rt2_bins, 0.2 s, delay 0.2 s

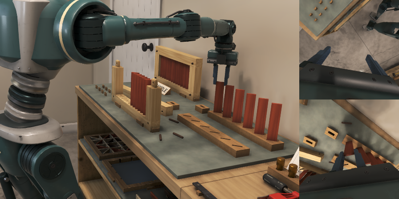R 638 -303 163, 0 0 -100, 37 -93 0, 31. L 330 363 272, 0 0 -100, -96 -27 0, 110. Base. Camera -611 -1037 484, 72 64 -27, 67 -74 4

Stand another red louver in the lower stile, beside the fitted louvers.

0 122 134 154 128 128 128 255 128 128 128 128 128 128 0 128 128 128
